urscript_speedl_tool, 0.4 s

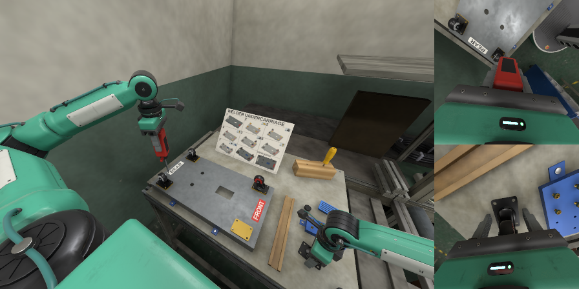R 344 633 183, 0 100 0, 72 0 70, 70. L -210 319 432, -1 100 1, -1 1 -100, 42. Base. Camera 646, 0 60 80, 100 0 0

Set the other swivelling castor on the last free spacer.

speedl(in_tool([-0.001, 0.001, -0.013, 0.00, 0.00, 0.00]), a=5) # right
rq_move(158) # right
speedl(in_tool([0.000, 0.000, 0.000, 0.00, 0.00, 0.00]), a=5) # left
rq_move(181) # left
set_base([0.000, 0.000, 0.000])
